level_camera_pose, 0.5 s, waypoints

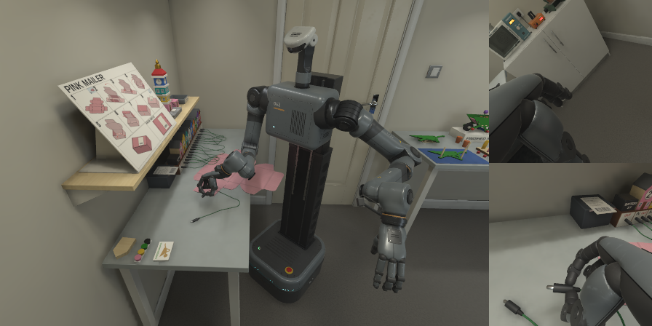R -178 665 842, -28 88 -38, -74 6 67, 0, tips 16 33 107, 25 54 109, 6 45 64, -14 43 57. L 395 625 448, 0 100 0, 28 0 96, 96, tips 17 13 122, 29 -106 123, 6 -107 125, -18 -107 121. Base. Camera 743, 0 51 86, 100 0 0
R455666461472588462426506567000t500500500i500500500m500500500r500500500 L599656362500600500528500596096t500500500i500500500m500500500r500500500 B500500500

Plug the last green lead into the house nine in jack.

R460652479471588463428506570000t503511495i499489493m500500501
